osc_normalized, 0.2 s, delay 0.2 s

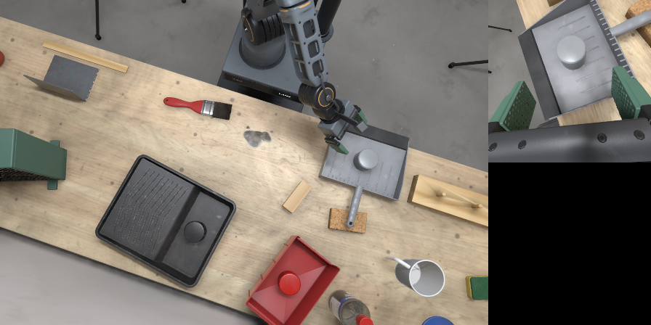R 305 332 154, 18 72 -68, 97 -24 0, 94. Camera 629 126 1173, -15 -5 -99, -32 95 0

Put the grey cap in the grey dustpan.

done
